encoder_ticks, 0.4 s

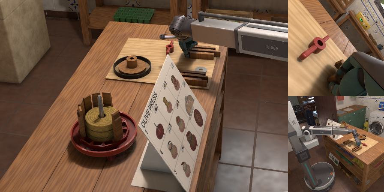R joints 30 79 201 -38 -70 65, 609 -449 26, -18 0 -98, 2 -100 0, 0, tips 16 39 121, 16 61 122, 7 33 80, -9 30 72, -17 30 63. Torso joints 712. Base. Camera 286 1400 1137, 23 -78 -58, -97 -25 -5
2393,2951,201,1611,1246,2790,0,16,39,121,16,61,122,7,33,80,-9,30,72,-17,30,63,712,0,0,2048

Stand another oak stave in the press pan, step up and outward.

2395,2960,195,1613,1240,2782,0,16,45,119,17,56,121,7,32,74,-8,28,66,-17,31,60,712,0,0,2048
